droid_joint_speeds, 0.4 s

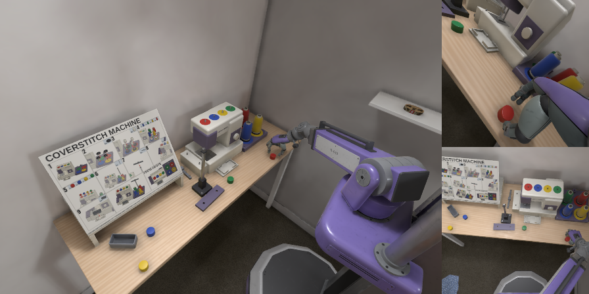R joints 44 68 26 38 -52 -75, 493 -292 45, 0 0 -100, 98 18 0, 44, tips 15 18 122, 24 77 123, 6 77 123, -9 31 79, -18 32 70. Torso joints 694. Base. Camera 203 705 921, 41 -63 -66, -79 -61 8

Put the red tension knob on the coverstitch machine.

[0.00, -0.09, 0.019, 0.06, 0.06, -0.08, 0.65, 0.000, 0.017, -0.001, 0.000, -0.020, 0.000, 0.000, -0.018, 0.000, 0.000, 0.000, 0.000, 0.000, 0.000, 0.000, 0.000, 0.000, 0.000, 0.000]
